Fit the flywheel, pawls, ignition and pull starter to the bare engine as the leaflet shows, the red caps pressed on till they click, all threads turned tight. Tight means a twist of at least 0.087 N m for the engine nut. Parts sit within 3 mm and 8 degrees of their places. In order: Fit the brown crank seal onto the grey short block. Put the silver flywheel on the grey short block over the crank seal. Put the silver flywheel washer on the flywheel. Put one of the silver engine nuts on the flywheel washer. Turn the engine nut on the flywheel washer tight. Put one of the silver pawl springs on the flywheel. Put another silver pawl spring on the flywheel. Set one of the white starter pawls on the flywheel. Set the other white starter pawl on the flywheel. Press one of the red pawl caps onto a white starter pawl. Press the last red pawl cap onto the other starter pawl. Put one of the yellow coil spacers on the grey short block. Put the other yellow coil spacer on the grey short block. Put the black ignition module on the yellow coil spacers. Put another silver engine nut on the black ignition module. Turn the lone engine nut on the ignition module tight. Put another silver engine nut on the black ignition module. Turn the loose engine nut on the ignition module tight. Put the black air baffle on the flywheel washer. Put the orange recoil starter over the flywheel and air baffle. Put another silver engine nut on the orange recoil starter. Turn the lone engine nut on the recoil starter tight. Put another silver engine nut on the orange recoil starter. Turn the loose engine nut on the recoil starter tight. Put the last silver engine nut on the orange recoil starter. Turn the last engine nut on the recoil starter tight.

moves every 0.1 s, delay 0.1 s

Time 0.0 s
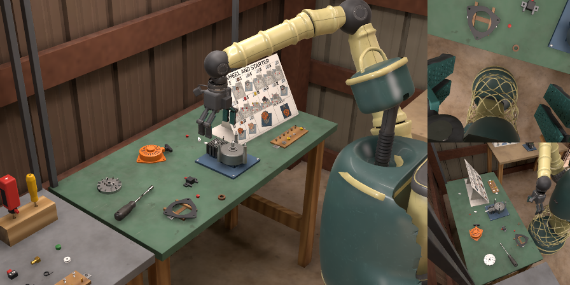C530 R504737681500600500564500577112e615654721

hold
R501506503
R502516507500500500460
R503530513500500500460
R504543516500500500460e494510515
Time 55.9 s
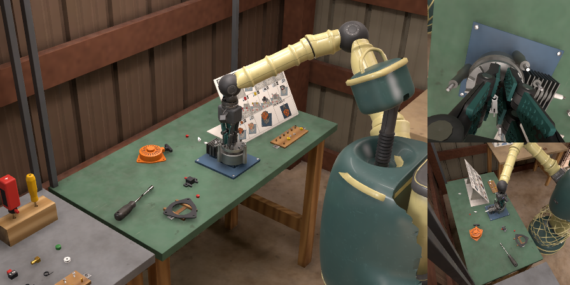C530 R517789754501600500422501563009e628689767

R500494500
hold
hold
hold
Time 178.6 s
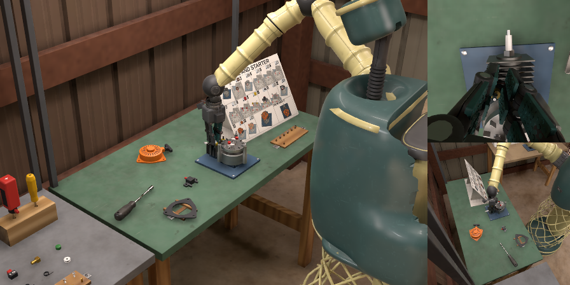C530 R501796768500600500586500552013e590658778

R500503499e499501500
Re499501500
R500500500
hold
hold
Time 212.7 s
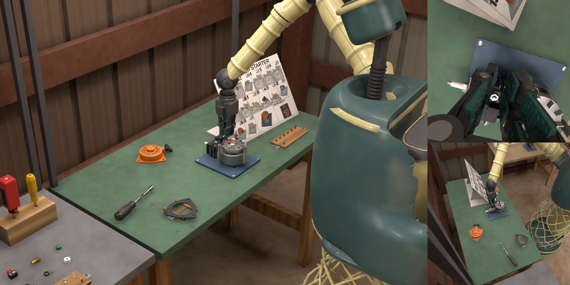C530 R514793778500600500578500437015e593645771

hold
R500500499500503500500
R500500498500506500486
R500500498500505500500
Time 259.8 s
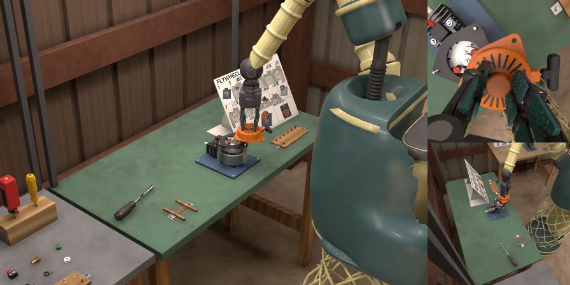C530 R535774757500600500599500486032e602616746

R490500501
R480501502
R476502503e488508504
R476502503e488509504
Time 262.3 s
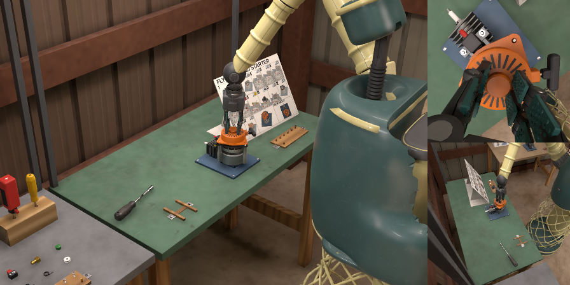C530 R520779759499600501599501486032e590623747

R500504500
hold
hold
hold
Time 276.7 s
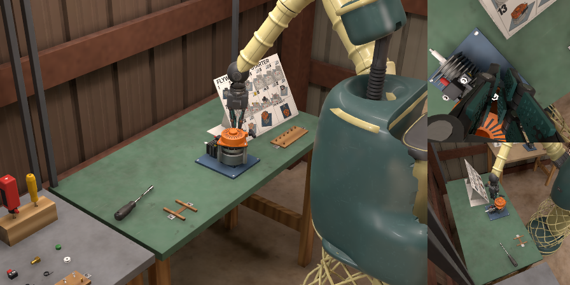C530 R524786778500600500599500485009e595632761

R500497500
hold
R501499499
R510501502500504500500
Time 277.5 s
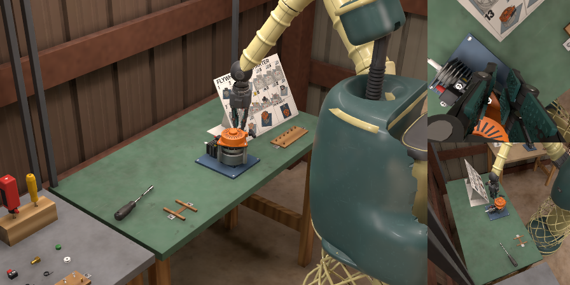C530 R527786780500600500597500477015e596631760

R492500488500500500500
R509500492e505496499
R519499501e514496505
R508500509e508501506
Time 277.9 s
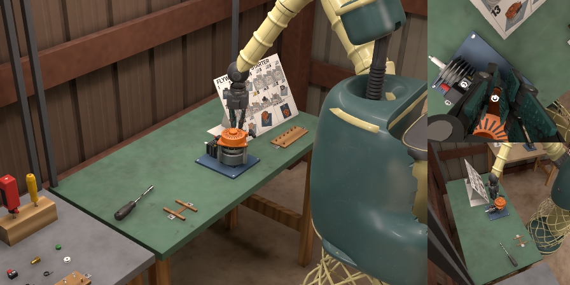C530 R525786778500600500597500477015e594631759

R493501508e496507504
R486499498e491505499
R492499487e492499494
R509499492e503495497
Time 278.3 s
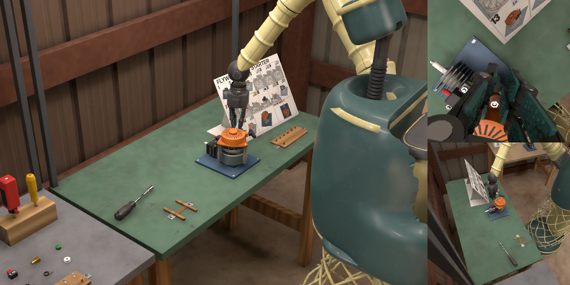C530 R524786781500600499597500477015e594633761

R519499500e512495502
R508500508e507501505
R493501508e496507505
R486499498e491505500
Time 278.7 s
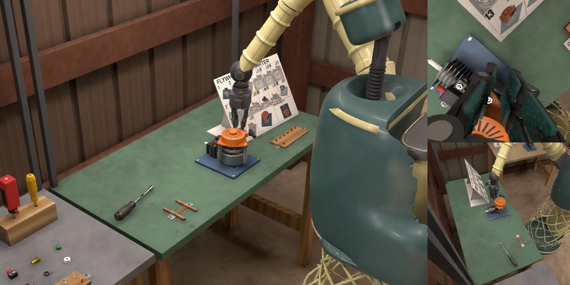C530 R527786780499600500597501476015e595631760

R492500487e492499494
R509500492e503496497
R519499501e513496502
R508500509e507501505
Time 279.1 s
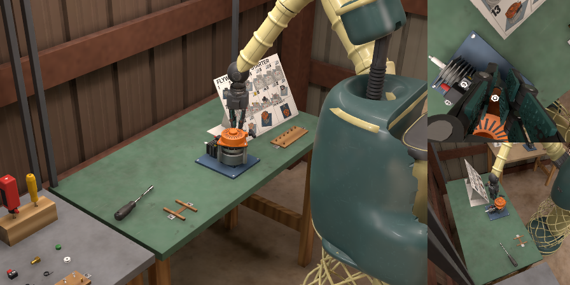C530 R525786778500600500597500477015e594631759

R493501508e496507505
R486499498e490504499
R492499487e492499494
R509499492e503495497
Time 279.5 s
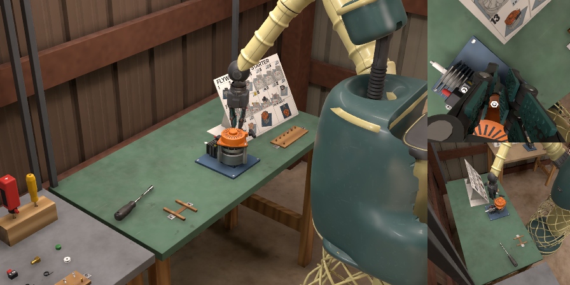C530 R524786781500600499597500477015e594633761

R519499500e513496503
R508500508e507501505
R493501508e496507505
R485499498e491505499
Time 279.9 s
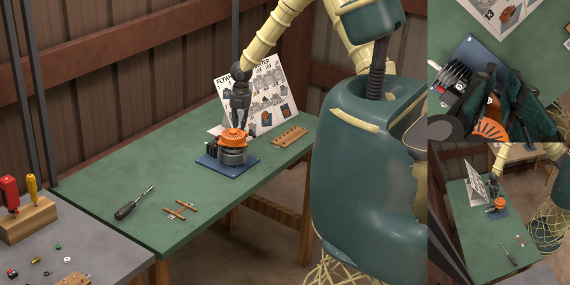C530 R527786780499600500597501476015e596631760

R492500487500500499500e492499494
R509499492e503495497
R519499500e512495502
R508500508e507501505
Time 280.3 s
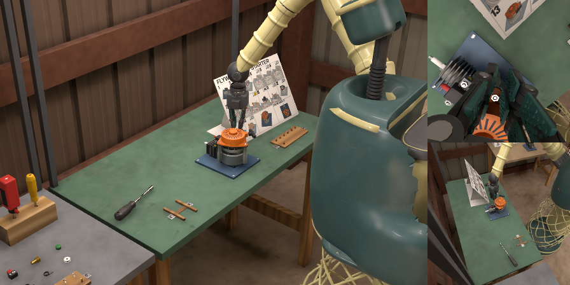C530 R525786779500600500597500476015e594632760

R493501507e496507504
R485499498e490504499
R492500488e492499494
R509500492e503495497
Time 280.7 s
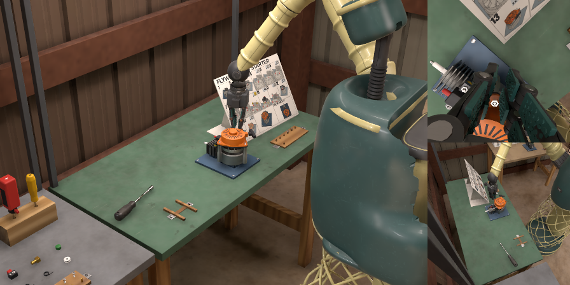C530 R524786781500600499597500476015e594633761

R519499500e513495502
R508499508e508500505
R493501508e497507505
R488499500
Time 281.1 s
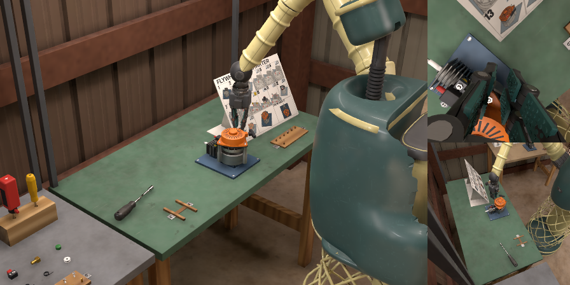C530 R527786780500600500597500476015e596631760

R496500490
R501501491
R501503495
hold
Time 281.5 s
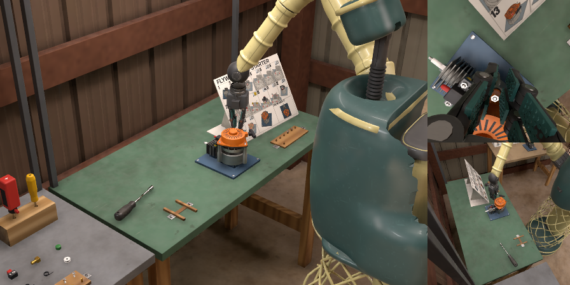C530 R524786779500600500597500476015e593632760

hold
hold
hold
hold
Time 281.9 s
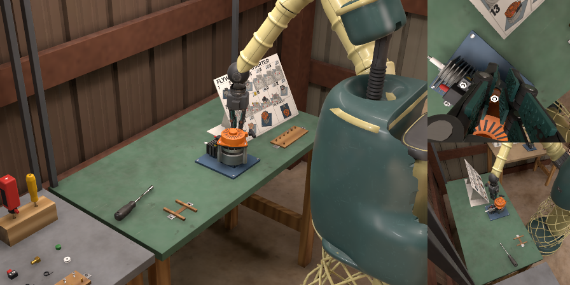C530 R525787779500600500597500476015e593632760

R498499498
R498498497
R509498502
R518499507
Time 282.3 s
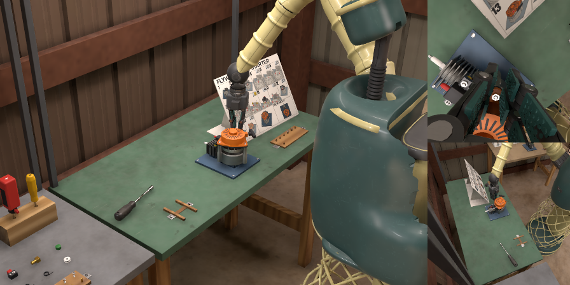C530 R524787778500600500597500477015e594632759

R506499509
R491500505
R484499496e491504500
R493500488e495499496
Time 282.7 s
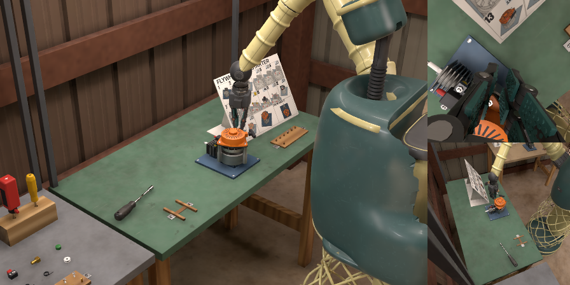C530 R526786781500600500597500476015e594632760

R510500493e505496498
R519499502e513496503
R506500508
R491501506
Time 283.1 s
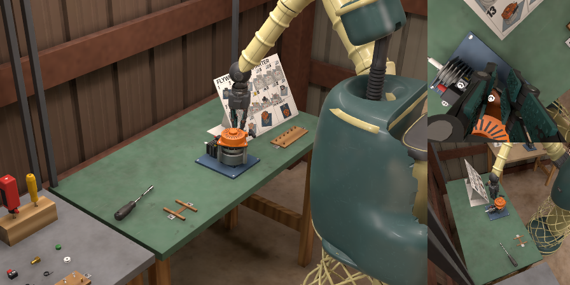C530 R526786779499600500597501476019e595631760

R485499497
R494499488
R510499492
R519499501
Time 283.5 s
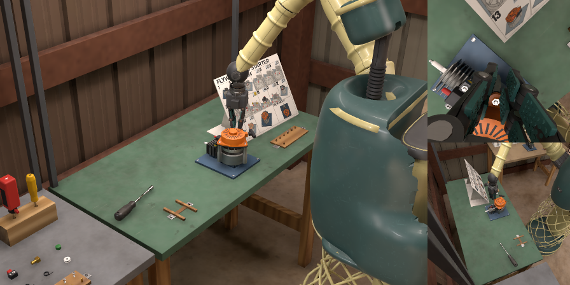C530 R524787780501600500597499476016e593632759

R506500508
R491500506e498508507
R485499497
R494500488
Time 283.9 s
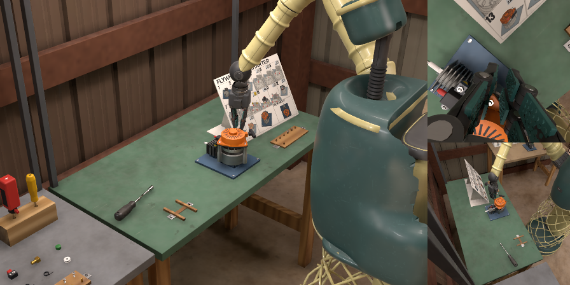C530 R525786781500600500597500476015e594632761

R511500492
R519500499
R506500507
R490500506
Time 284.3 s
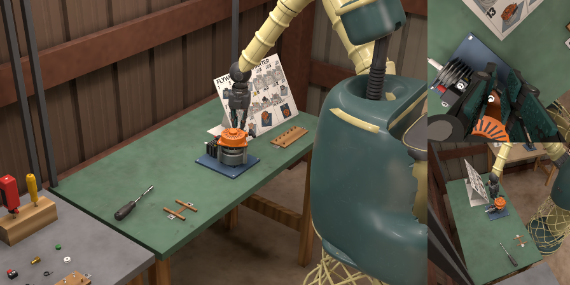C530 R527786780499600501597501476018e595631760

R485499497e493505501
R494500487
R511500492
R519500499
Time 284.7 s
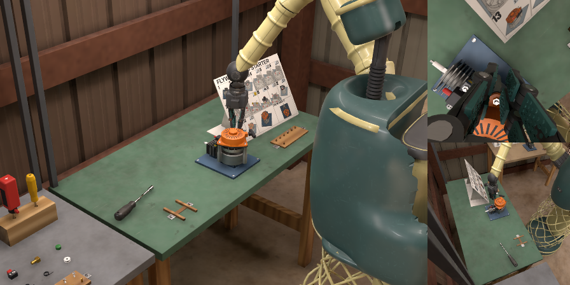C530 R524787780501600500597499476015e593632760

R506500507
R492501507
R486502499
R493501489
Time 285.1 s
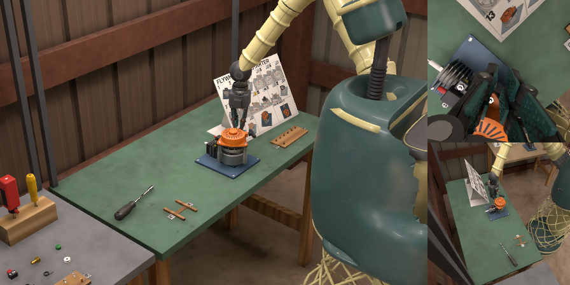C530 R525786781500600500597500476015e594632761

R510499492e506495499
R520499497
R506498504
R488500504
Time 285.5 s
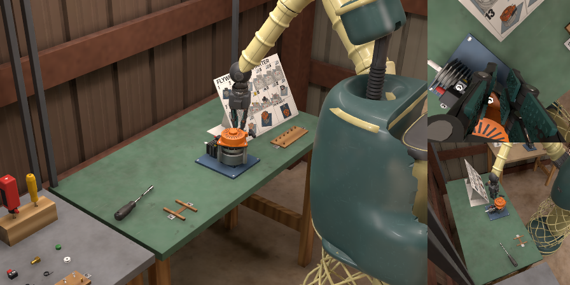C530 R527787780500600501597501476017e595631760

R483500498
R494500489
R511499492
R521499497e515496505
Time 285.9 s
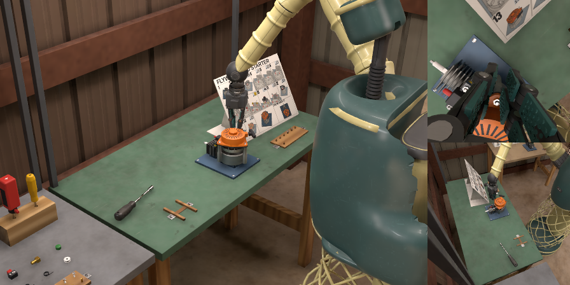C530 R524787780501600500597500476014e593632759

R508498504e512502508
R493500506
R489500505
R495500499
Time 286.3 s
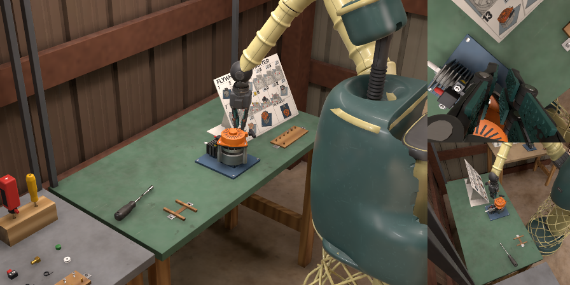C530 R526786781500600500597500476015e595632761

R499499493
R499499490
R498502493
R499504498
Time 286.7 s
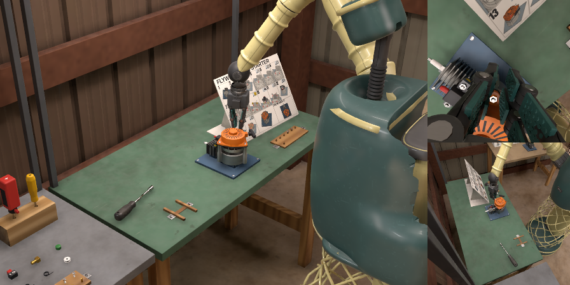C530 R525786779500600500597500476015e594632760

R500503500
hold
hold
R499500499500492500500
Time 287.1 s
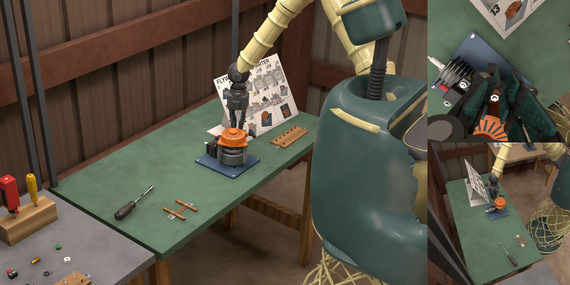C530 R525787779500600499597500476015e593632760

R497499498500484500500
R497499498500482500500
R497499499500483500500e506505509
R498500499501489500500
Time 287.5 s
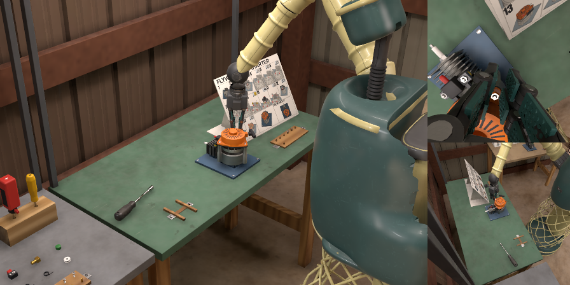C530 R524787778500600499600500495015e595634762

hold
hold
R500499499500500500486
R500500500
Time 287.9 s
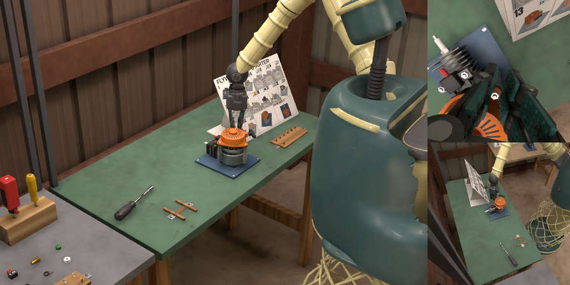C530 R523787778500600500600500505015e596634763

hold
hold
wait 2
R500500500500502500500
R501500500500508500500e499499498
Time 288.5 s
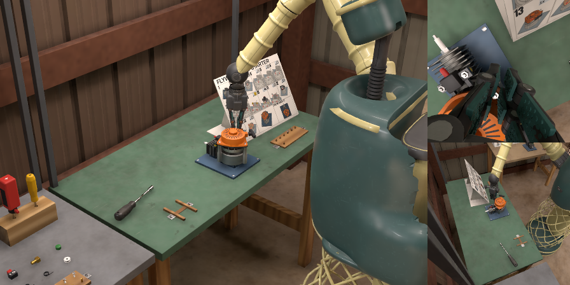C530 R523787778500600500600500505009e596634763

R502500500500514500500
R502500500500516500500
R502500500500516499500
R502500499500517499500
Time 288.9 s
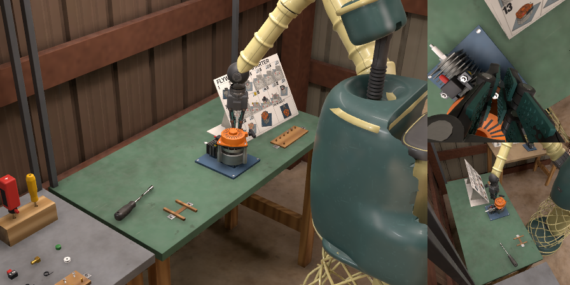C530 R524787778499600499599501488010e595633761

R503500499501518500500e492494490
R503500499501517500500
R502500499500516499500
R501500499500510499500
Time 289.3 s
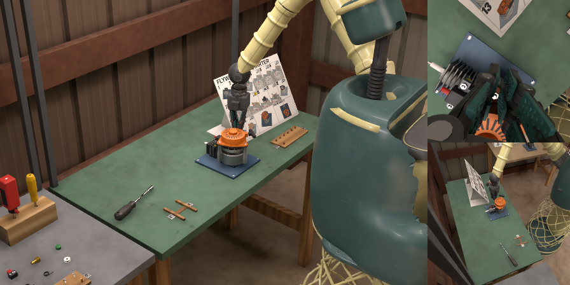C530 R525787777499600500593501464010e591631757

hold
R500500500
hold
R500500500500501500510
R500500500500501500505
hold
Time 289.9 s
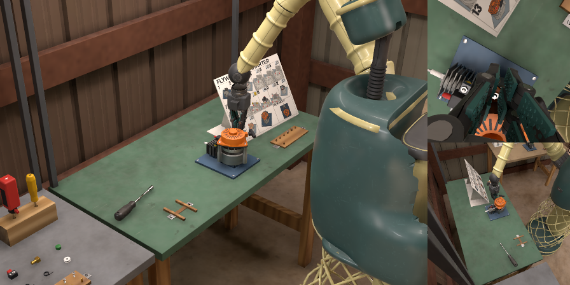C530 R525787777500600500589500455010e590630756

hold
hold
hold
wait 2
R500498500
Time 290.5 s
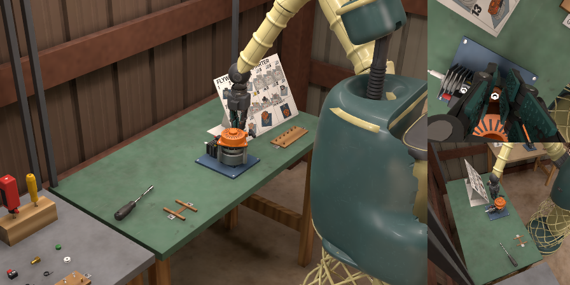C530 R525787777500600500589500455015e590630756

R502490501500498500500
R506482504500496500500
R518482515500490500500
R531489527500483500503e545500523
